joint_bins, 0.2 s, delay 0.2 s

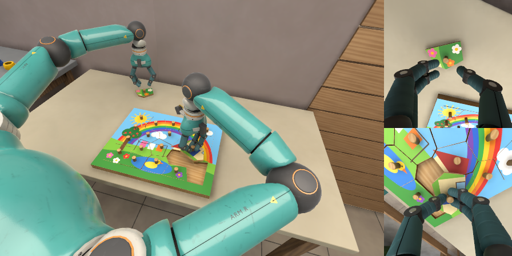R joints 117 62 -59 113 -81 102 -88, 469 -121 836, 0 -1 -100, 97 -22 0, 3, tips 0 -11 145, 12 8 147, -12 11 147. L joints 127 63 -83 59 -79 94 -31, 666 295 828, -1 -1 -100, 58 -82 0, 31, tips 0 25 145, 12 -24 146, -12 -23 146. Torso joints 274. Base. Camera 124 -325 1325, 61 37 -70, 56 -82 6

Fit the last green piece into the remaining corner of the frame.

126 124 128 135 126 126 104 2 128 128 128 128 128 128 128 128 128 127 128 128 128 128 127 128 63 128 128 128 128 128 128 128 128 128 130 128 128 128
